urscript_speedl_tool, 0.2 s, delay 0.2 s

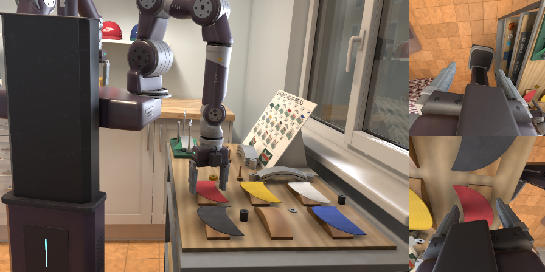R 35 403 1024, 0 100 1, -91 0 -40, 86. L -428 165 1479, 0 100 0, 99 0 -13, 94. Base. Camera 455, 1 24 97, 100 -6 0

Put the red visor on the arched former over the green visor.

speedl(in_tool([0.000, 0.000, 0.000, 0.00, 0.00, 0.00]), a=5) # right
rq_move(22) # right
speedl(in_tool([0.000, 0.000, 0.000, 0.00, 0.00, 0.00]), a=5) # left
rq_move(0) # left
set_base([0.000, 0.000, 0.00])
